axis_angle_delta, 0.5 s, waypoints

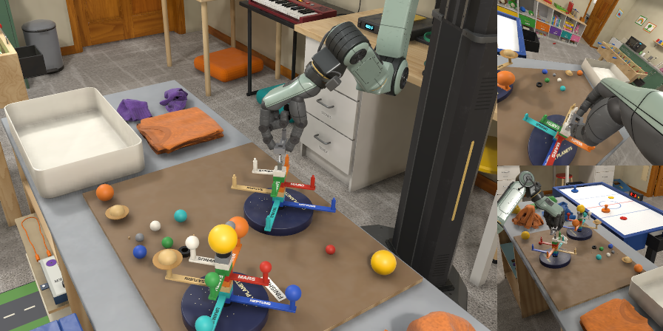R 465 283 969, 5 10 -99, 91 -41 0, 9, tips 19 36 148, 21 75 150, 8 54 76, -13 52 68. Base. Camera 691 1274 1543, -13 -84 -53, -99 16 0

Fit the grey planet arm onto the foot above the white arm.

position: -0.1 0.1 -1.9; rotation: -0.20 0.01 -0.98 1.0; gripper: 0.0; thumb: 0.2 2.1 -0.7; index: 0.3 -2.1 -0.7; middle: 0.0 0.0 0.0; ring: 0.0 0.0 0.0
